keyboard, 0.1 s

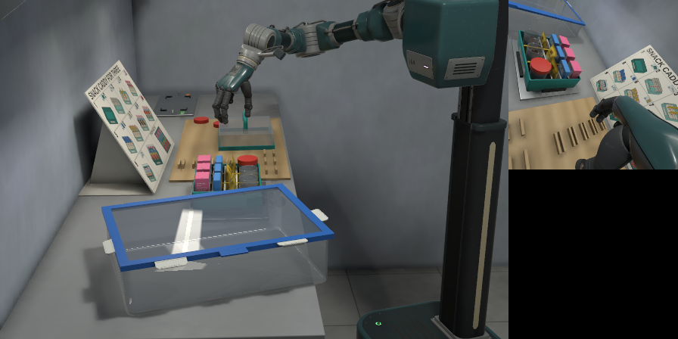R -59 499 1866, 0 100 0, -75 0 -66, 70, tips 14 4 124, 24 89 125, 6 89 125, -10 40 66, -21 39 59. Base. Camera 644, -1 33 94, 100 2 0

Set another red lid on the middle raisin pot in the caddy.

> a4 f3 w23 e3
